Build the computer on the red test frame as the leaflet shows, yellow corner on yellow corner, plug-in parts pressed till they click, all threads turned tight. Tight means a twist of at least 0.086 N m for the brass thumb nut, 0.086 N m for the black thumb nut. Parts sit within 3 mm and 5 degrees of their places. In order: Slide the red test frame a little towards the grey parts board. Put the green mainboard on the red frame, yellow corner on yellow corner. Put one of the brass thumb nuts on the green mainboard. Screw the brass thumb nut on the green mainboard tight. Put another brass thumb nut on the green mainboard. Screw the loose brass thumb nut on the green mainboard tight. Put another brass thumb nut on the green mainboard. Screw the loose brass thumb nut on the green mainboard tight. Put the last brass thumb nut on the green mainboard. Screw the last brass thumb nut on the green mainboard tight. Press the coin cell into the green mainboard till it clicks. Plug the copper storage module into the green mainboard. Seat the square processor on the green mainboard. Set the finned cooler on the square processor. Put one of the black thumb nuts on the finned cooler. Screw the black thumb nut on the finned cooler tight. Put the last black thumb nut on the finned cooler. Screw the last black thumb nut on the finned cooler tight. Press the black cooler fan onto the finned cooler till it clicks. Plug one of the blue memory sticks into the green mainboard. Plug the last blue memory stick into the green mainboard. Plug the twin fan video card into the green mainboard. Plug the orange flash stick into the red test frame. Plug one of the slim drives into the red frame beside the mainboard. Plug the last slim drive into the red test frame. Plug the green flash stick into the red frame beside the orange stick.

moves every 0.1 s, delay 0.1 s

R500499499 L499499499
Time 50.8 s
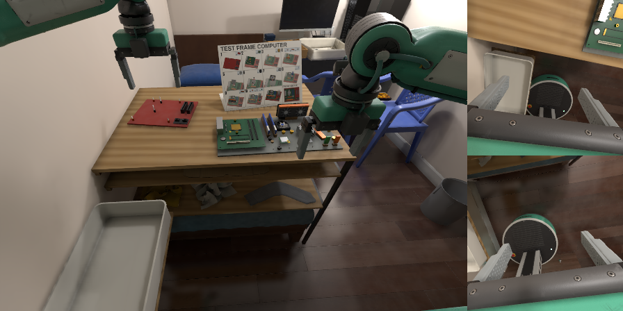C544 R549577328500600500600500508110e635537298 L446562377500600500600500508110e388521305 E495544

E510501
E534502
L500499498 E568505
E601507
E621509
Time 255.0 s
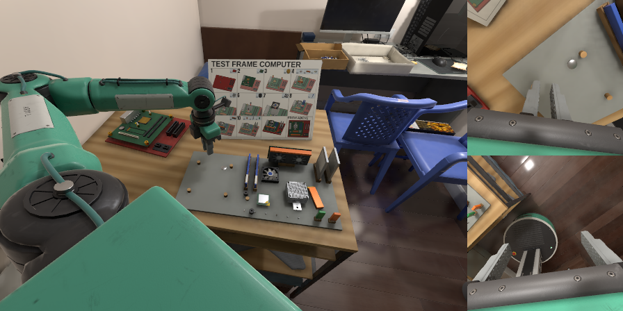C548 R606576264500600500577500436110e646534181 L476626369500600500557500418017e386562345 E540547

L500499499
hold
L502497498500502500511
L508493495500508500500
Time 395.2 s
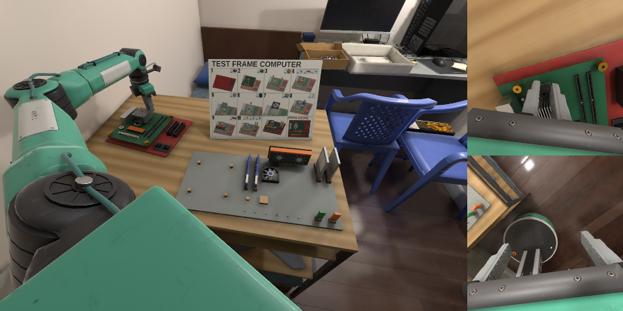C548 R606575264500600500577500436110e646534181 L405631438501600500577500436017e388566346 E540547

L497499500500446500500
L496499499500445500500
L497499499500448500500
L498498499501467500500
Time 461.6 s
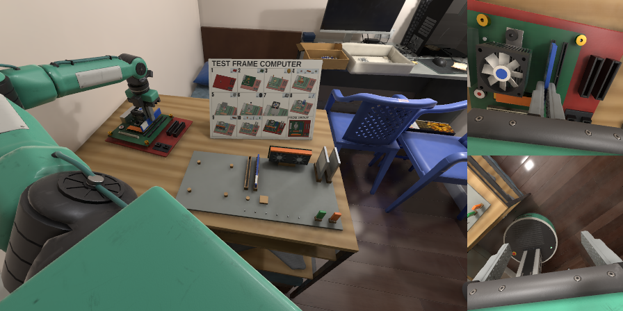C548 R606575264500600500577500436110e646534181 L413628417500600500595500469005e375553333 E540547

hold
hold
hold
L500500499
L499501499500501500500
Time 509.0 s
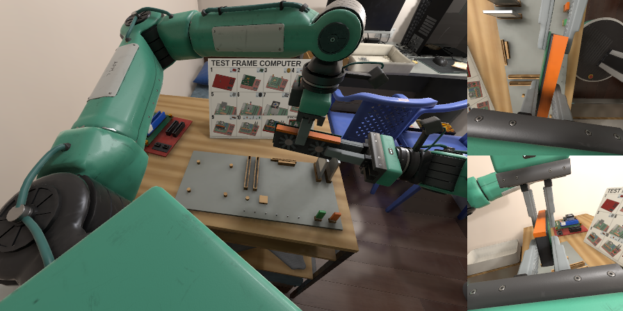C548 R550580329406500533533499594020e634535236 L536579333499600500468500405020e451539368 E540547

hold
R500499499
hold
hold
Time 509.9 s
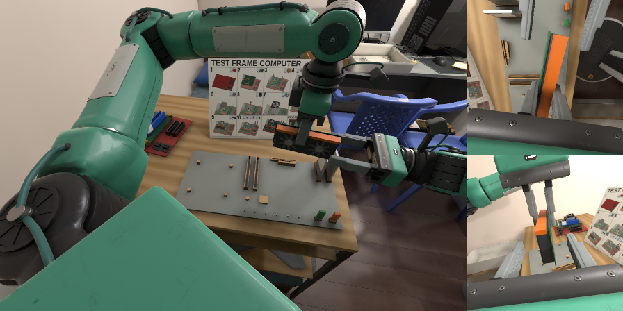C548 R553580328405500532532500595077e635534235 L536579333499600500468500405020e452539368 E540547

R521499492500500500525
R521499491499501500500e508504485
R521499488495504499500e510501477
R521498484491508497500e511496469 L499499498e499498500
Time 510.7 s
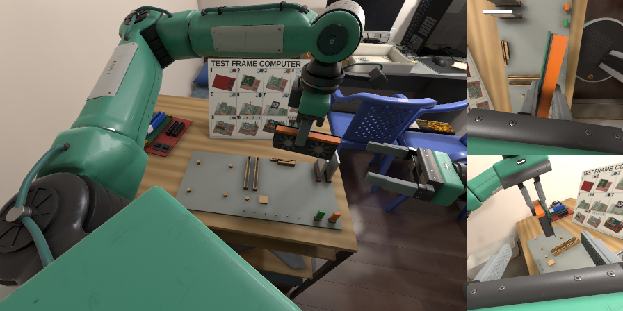C548 R569580318414515548550517585110e642531214 L536579333499600500468500405020e451539368 E540547

R519498474477520493500e493463458
R520498472475521493500e485455462
R520498472476520493500e477449470
R519498473476519493500e471447477
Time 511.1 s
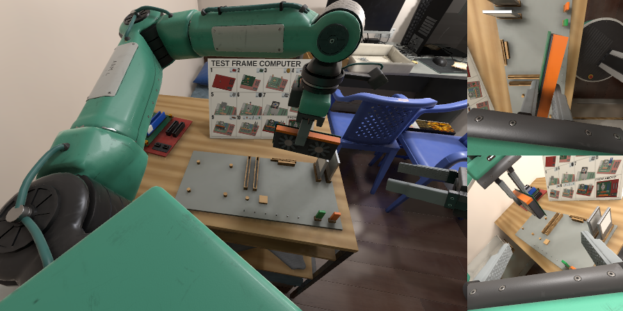C548 R578579307433540562574536557110e639516196 L536579333499600500468500405020e451539369 E540547

R517498475478518493500e475459480
R515498478481515494500e484476481
R514499480484513495500e491488483
R514499481484513496500e493492485
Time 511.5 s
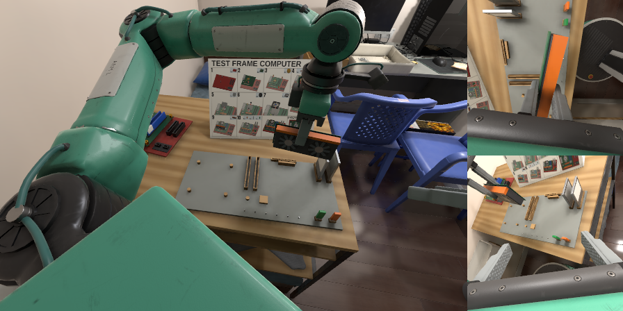C548 R585578297452563561587541526110e631500185 L536579333499600500468500405020e452539369 E540547

R510499486488510497500e494493491
R505499493494505498500e497496498
hold
R499500499499500500500
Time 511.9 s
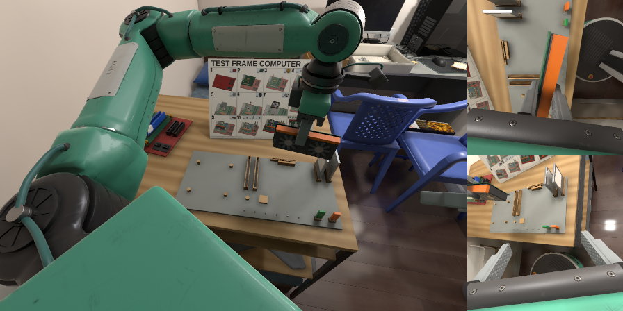C548 R589578293461572557591540510110e628497180 L536579333499600500468500405020e451539369 E540547

R499499499
hold
R500499499 L499497499
R502499498501498499500 L498492500
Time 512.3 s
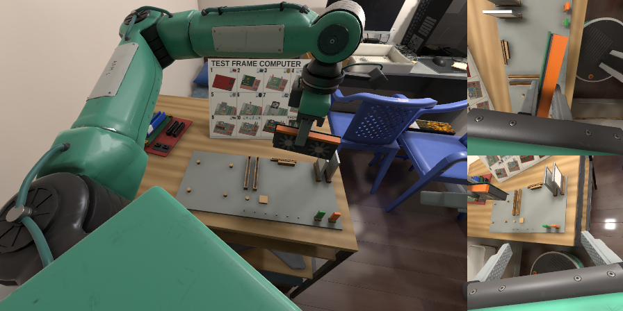C548 R588578293461573556591541510110e627497180 L536579333499600500468500405020e451539369 E540547

R506498496502496497500 L495488501
R509497493503495496500 L486492505
R511497491504494495500 L473499511
R513496490504492494500 L458506518
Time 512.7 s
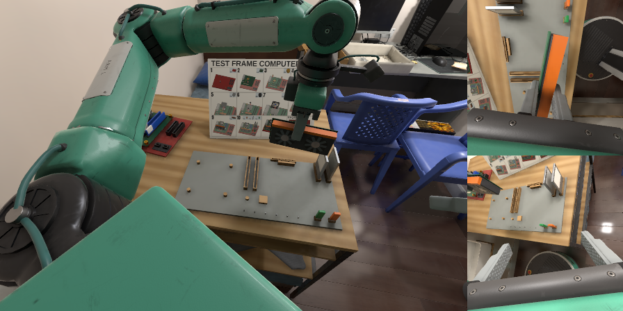C548 R592578291461572557592535518110e629501176 L530577336499600500468500405020e444539368 E540547

R514496490504491493500 L448509522
R515496489505491493500 L444511524e436515489
R516496488505491493500e509524481 L443512525500500500500e434515483
R518496487505490492500e511530480 L442513525e435517479
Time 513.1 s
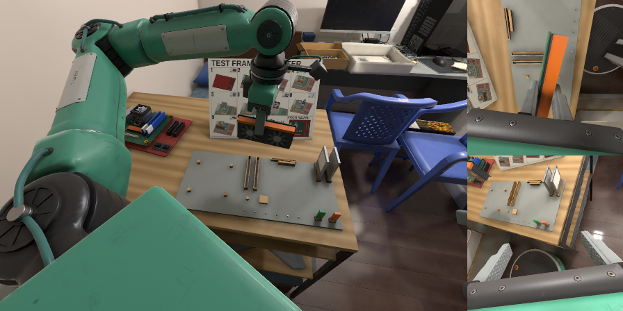C548 R598576287461572557592526530110e632506169 L511581344500600500468500405020e426544366 E540547

R519496488505490492500e512532480 L442513525e437517474
R518496488505490492500e510531483 L443513525
R518496488505490492500e508530484 L442513525
R517496488505491493500e506528486 L442513525
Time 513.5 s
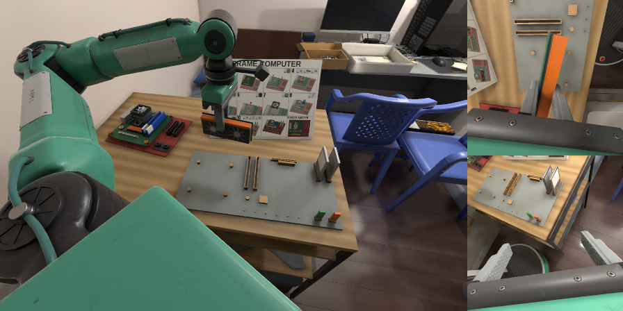C548 R606575282461573556588512545110e636519161 L487587356500600500468500405020e399551355 E540547

R515496489505492494500e504524488 L442514525501499500500
R514497490505492494500e503521490 L442514525
R513497491504493494500e503521493 L442514525
R511498492503494495500e503518496 L443514526
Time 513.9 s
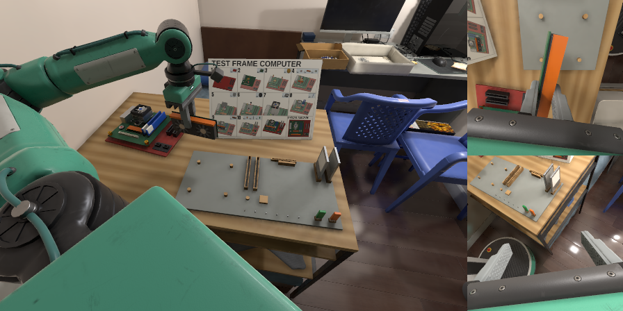C547 R614574277461573557582499557110e638532154 L460594368500600500468501405020e375558333 E540547

R509498494502495497500 L444514525
R505499496502497498500 L443514526
R501499498 L443515526
L442515525e486505474
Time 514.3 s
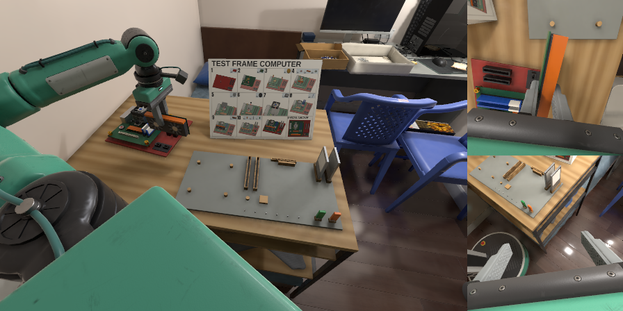C547 R616574276461572557579495561110e639535152 L439600377500600500468500405020e367559322 E540547

L443515525e489505479
L444516526e492502484
L444517525e494501487
L445516525e496501491
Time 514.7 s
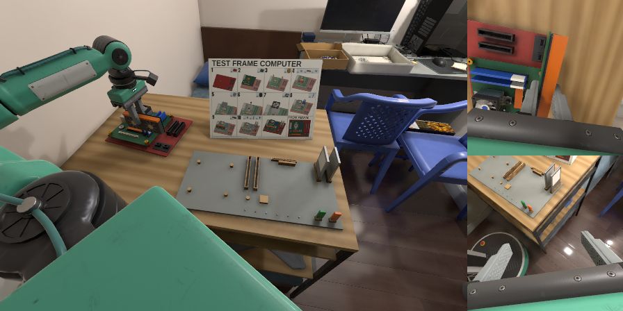C547 R616573276461573557580495560110e639535152 L415607388501600500469500405020e362560312 E540547

L447516524501500500500e498499496
L456516520e500498500
L467514515e501500502
L482513509
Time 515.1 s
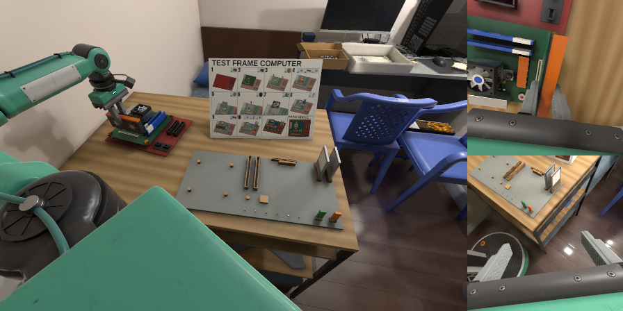C548 R616573276461573557580495560110e639535152 L395615397501600500469501405020e361560309 E540547

L493512504
L499507500
hold
hold
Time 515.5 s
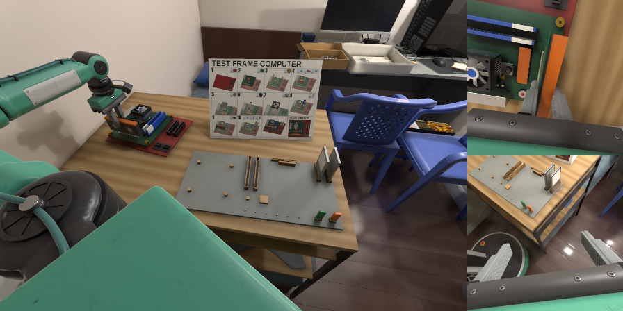C548 R616573276461573557580495560110e639535152 L392620399501600501469501405020e361561310 E540547

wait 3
L501498499
L502497499
hold
L500498499
hold
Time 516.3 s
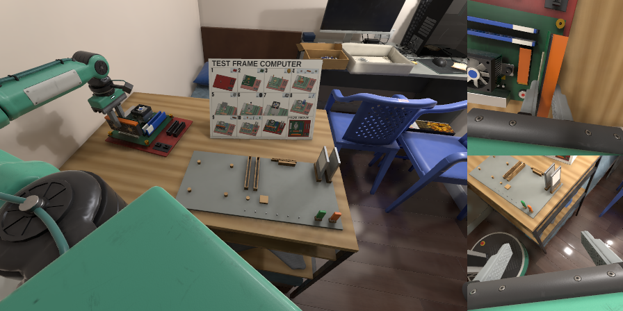C547 R616573276461573557580495560110e639535152 L392619399501600501469501405020e361560310 E540547

hold
L499500499
L499502499500499500500
L499503499
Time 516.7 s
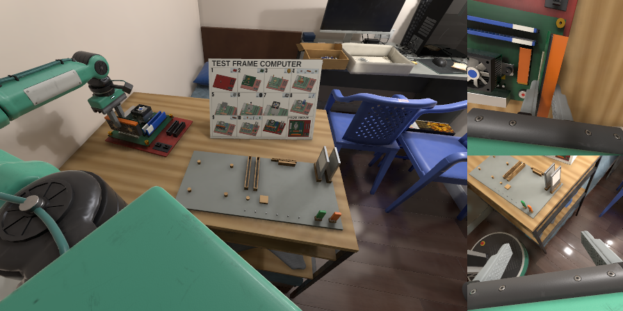C547 R616573276461573557580495560110e639535152 L392620399501600501469501405020e361560310 E540547

L499502498
L500502498
L500502498
L500503499
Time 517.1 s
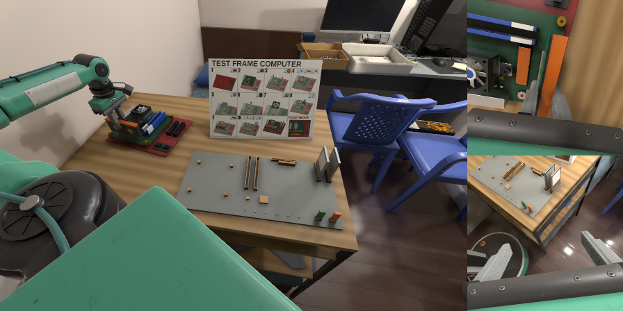C547 R616573276461573557580495560110e639535152 L392622399501600501469501405020e361560310 E540547

L500502499
L500502499
L500502499
hold
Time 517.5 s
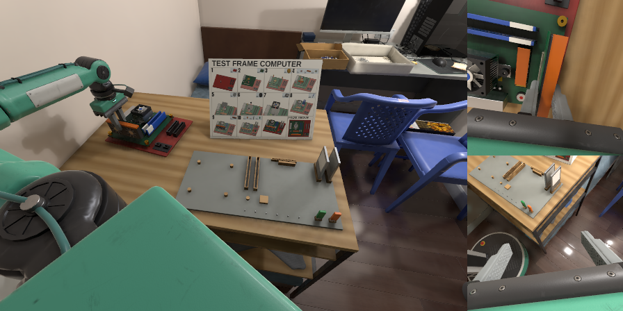C547 R616573276461573557580495560110e639535152 L392624399501600501469501405020e361560310 E540547

L500501499
L500501499500500499500
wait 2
L500502499
L500503499
L500505499
L500507499
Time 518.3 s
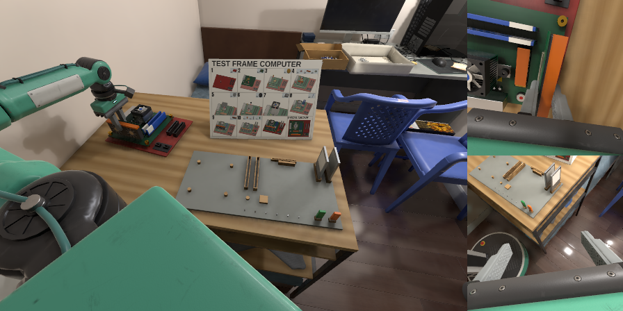C547 R616574276461572557580495560110e639535153 L391624399500600501469501405020e361560311 E540547

hold
hold
R499499500 L500504499
L499501499
L499498499
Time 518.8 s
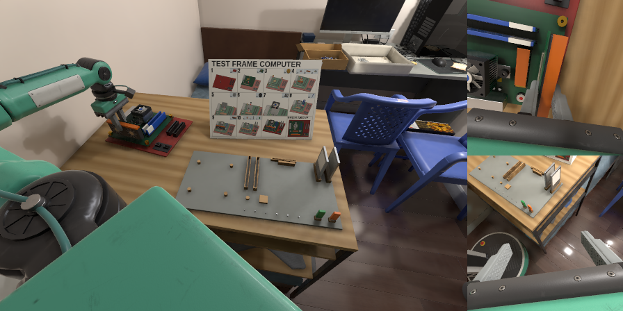C547 R616574276461572557580495560110e639535153 L391624400500600501469500405020e361560312 E540547

L499496499
L500495499
hold
hold
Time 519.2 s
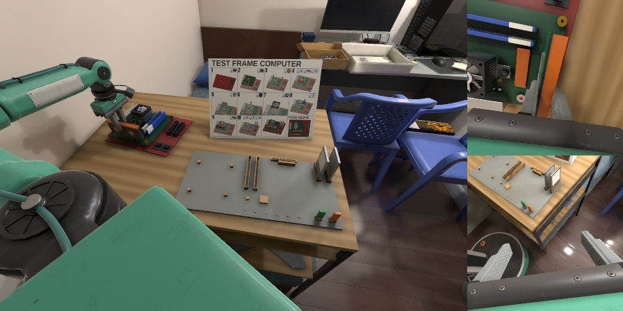C548 R616573276461573557580495560110e639535152 L392624399500600500469500405020e361560310 E540547

hold
L500497499500500499510
L500498499500500499509
L500499499
L500500499
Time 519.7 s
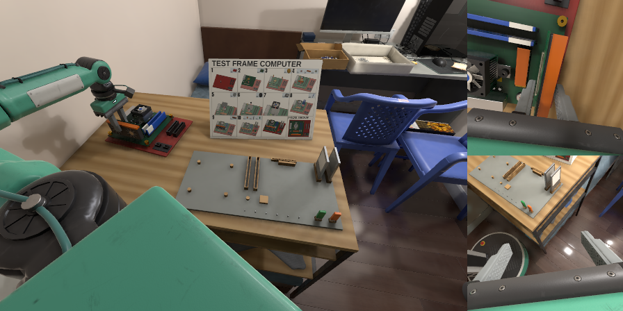C547 R616573276461572557580495560110e639535152 L392624399500600500469500405030e361560311 E540547

hold
hold
hold
hold
L500488499
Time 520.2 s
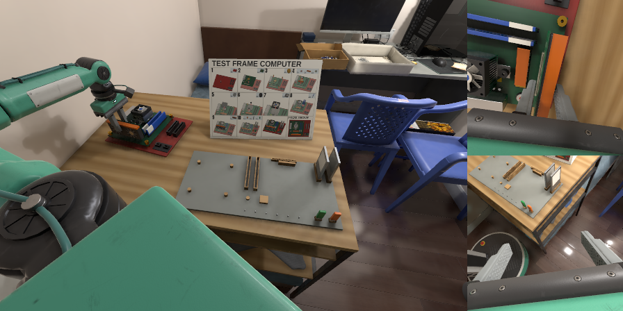C547 R616573276461573557580495560110e639535152 L392624399501600500469501405029e361560311 E540547

L500478499e500502500
L503476497e500504500
L509480494
L521485488500499500500
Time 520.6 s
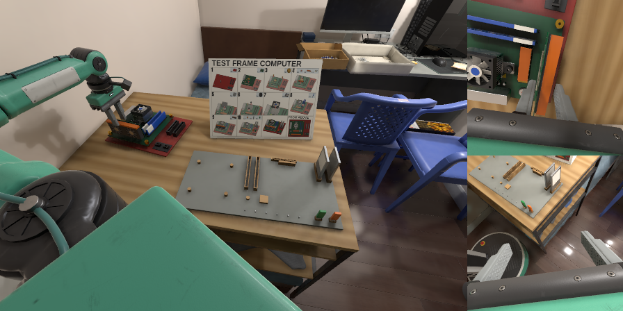C547 R616573276461573557580495560110e639535152 L392616399501600500469501405029e361560310 E540547

L535490482
L549494476500499500500
L557495472500498500500e503501506
L561496470e504503509
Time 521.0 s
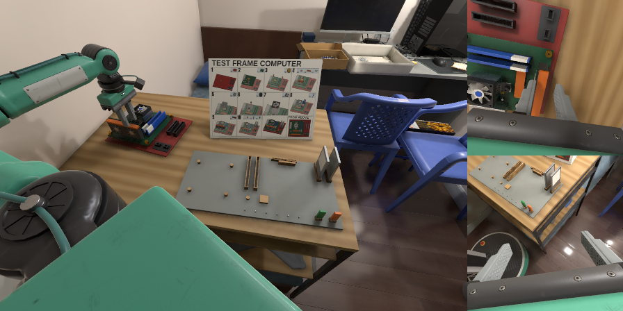C547 R616573276461573557580495560110e639535152 L409613391500600501471501404029e361560310 E540547

L561497469500498499500
L561498469
L562499469499498500500
L562500469
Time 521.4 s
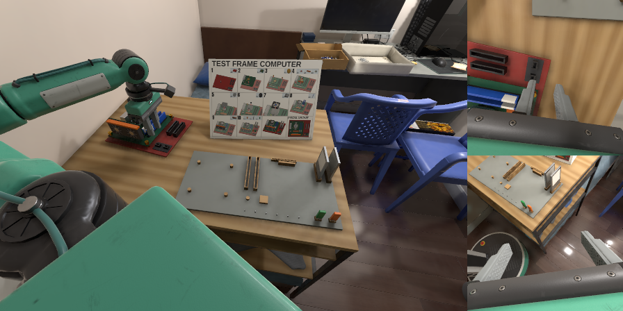C547 R616574276461572557580495560110e639535152 L434612379500600501473501404029e363560315 E540547

L562500469
L561500470500498499500
L562500470
L561500470500498499500
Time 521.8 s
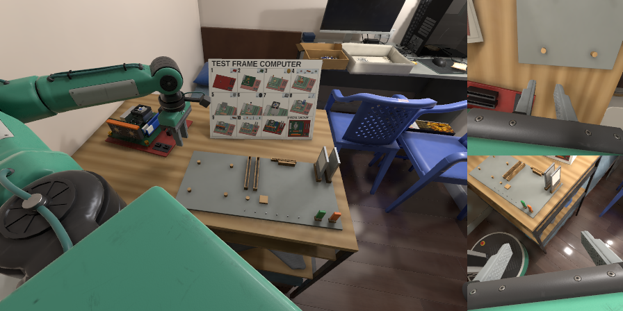C547 R616574276461573557580495560110e639535152 L459612366500600501476501403029e371558329 E540547

L561500469
Re500499501 L561501470499498500500e551495547
L561502470
L561501470500498499500
